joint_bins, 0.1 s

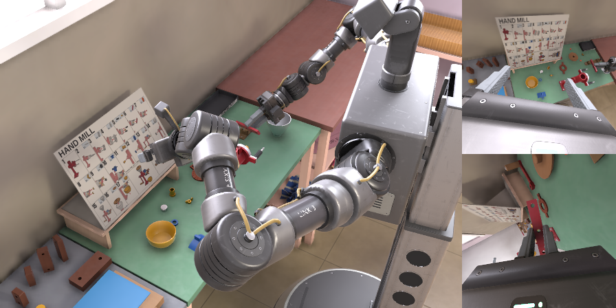R joints 67 70 -113 115 9 3 -22, 481 -265 805, 52 73 -44, -36 -28 -89, 18. L joints 122 67 -94 131 -59 1 -55, 511 272 1116, 60 -45 -66, -60 -80 0, 110. Torso joints 665. Base. Camera 37 1094 1908, 27 -71 -65, -93 -36 0

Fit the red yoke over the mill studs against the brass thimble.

124 125 123 126 143 140 120 18 128 128 128 128 128 128 128 255 128 128 128 128
